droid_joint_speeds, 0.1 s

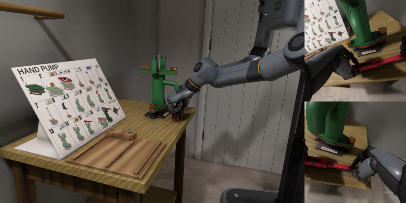R joints -4 12 -44 93 -24 -64 83, 463 -70 19, 2 20 -98, 89 -46 -7, 0, tips 16 36 123, 24 57 124, 6 44 65, -13 41 57. L joints 13 36 -59 97 -2 -52 81, 488 85 23, -4 -21 -98, -99 -9 6, 3, tips 16 -32 124, 25 -59 125, 6 -44 65, -13 -41 58. Torso joints 751. Base. Camera 472 1016 326, 13 -96 -26, -99 -14 1

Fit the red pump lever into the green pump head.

[0.00, 0.00, 0.00, 0.00, 0.00, 0.00, 0.00, 1.00, 0.000, 0.000, 0.000, 0.000, 0.000, 0.000, 0.000, 0.000, 0.000, 0.000, 0.000, 0.000, -0.01, -0.01, 0.01, 0.00, -0.01, -0.01, -0.01, 1.00, 0.000, 0.000, 0.000, 0.000, 0.000, 0.000, 0.000, 0.000, 0.000, -0.001, -0.013, -0.011, 0.000, 0.000, 0.000, 0.00]
